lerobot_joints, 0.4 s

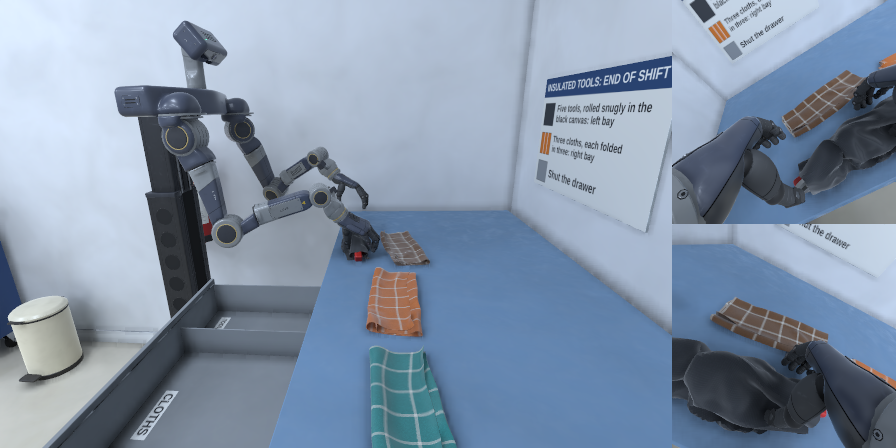R joints -1 22 -12 83 8 -63 17, 574 -80 849, 3 26 -97, 100 0 3, 70, tips 15 4 124, 21 90 125, 4 89 125, -13 90 122, -27 90 109. L joints 35 29 -54 103 14 -77 30, 534 117 932, 9 -17 -98, -100 0 -9, 79, tips 15 0 124, 21 -94 125, 4 -94 125, -13 -95 122, -28 -95 107. Torso joints 613. Base. Camera 631 -1213 1282, -12 95 -30, 99 11 -4
{"right_j1.pos": -0.9, "right_j2.pos": 22.0, "right_j3.pos": -11.6, "right_j4.pos": 83.1, "right_j5.pos": 8.4, "right_j6.pos": -63.4, "right_j7.pos": 17.3, "right_grip.pos": 73, "right_thumb_x.pos": 14.7, "right_thumb_y.pos": 4.3, "right_thumb_z.pos": 124.4, "right_index_x.pos": 21.3, "right_index_y.pos": 89.5, "right_index_z.pos": 125.1, "right_middle_x.pos": 4.0, "right_middle_y.pos": 89.4, "right_middle_z.pos": 125.4, "right_ring_x.pos": -12.6, "right_ring_y.pos": 90.2, "right_ring_z.pos": 121.6, "right_little_x.pos": -26.9, "right_little_y.pos": 89.6, "right_little_z.pos": 109.0, "left_j1.pos": 34.9, "left_j2.pos": 28.9, "left_j3.pos": -54.5, "left_j4.pos": 103.4, "left_j5.pos": 14.2, "left_j6.pos": -76.6, "left_j7.pos": 30.4, "left_grip.pos": 83, "left_thumb_x.pos": 14.9, "left_thumb_y.pos": 0.4, "left_thumb_z.pos": 124.4, "left_index_x.pos": 21.2, "left_index_y.pos": -93.9, "left_index_z.pos": 125.2, "left_middle_x.pos": 3.5, "left_middle_y.pos": -93.8, "left_middle_z.pos": 125.4, "left_ring_x.pos": -12.8, "left_ring_y.pos": -94.7, "left_ring_z.pos": 121.6, "left_little_x.pos": -27.6, "left_little_y.pos": -95.3, "left_little_z.pos": 106.9, "t1.pos": 612.6, "forward.pos": 0.0, "left.pos": 0.0, "turn_left.pos": 0.0}

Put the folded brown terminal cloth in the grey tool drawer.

{"right_j1.pos": -1.0, "right_j2.pos": 24.6, "right_j3.pos": -11.4, "right_j4.pos": 85.6, "right_j5.pos": 8.7, "right_j6.pos": -69.5, "right_j7.pos": 18.0, "right_grip.pos": 75, "right_thumb_x.pos": 14.7, "right_thumb_y.pos": 3.3, "right_thumb_z.pos": 124.4, "right_index_x.pos": 21.3, "right_index_y.pos": 90.6, "right_index_z.pos": 125.1, "right_middle_x.pos": 4.0, "right_middle_y.pos": 90.6, "right_middle_z.pos": 125.4, "right_ring_x.pos": -12.6, "right_ring_y.pos": 91.3, "right_ring_z.pos": 121.6, "right_little_x.pos": -27.2, "right_little_y.pos": 92.8, "right_little_z.pos": 108.0, "left_j1.pos": 34.9, "left_j2.pos": 28.9, "left_j3.pos": -54.5, "left_j4.pos": 103.4, "left_j5.pos": 14.2, "left_j6.pos": -76.6, "left_j7.pos": 30.4, "left_grip.pos": 82, "left_thumb_x.pos": 15.0, "left_thumb_y.pos": 0.3, "left_thumb_z.pos": 124.4, "left_index_x.pos": 20.5, "left_index_y.pos": -93.9, "left_index_z.pos": 125.1, "left_middle_x.pos": 3.6, "left_middle_y.pos": -94.0, "left_middle_z.pos": 125.4, "left_ring_x.pos": -12.8, "left_ring_y.pos": -94.3, "left_ring_z.pos": 121.6, "left_little_x.pos": -27.7, "left_little_y.pos": -94.8, "left_little_z.pos": 107.2, "t1.pos": 612.6, "forward.pos": -0.1, "left.pos": -0.1, "turn_left.pos": 0.0}
